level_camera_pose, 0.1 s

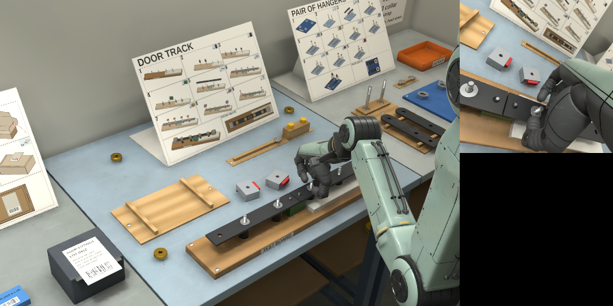R 230 901 1148, 0 100 0, -40 1 92, 18, tips 22 30 129, 23 82 131, 8 53 89, -13 48 79. Base. Camera 1812, 2 57 82, 100 -4 0
R557725537500600500460501592018t500500500i500500500m500500500r500500500 B500500500

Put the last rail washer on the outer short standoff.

hold
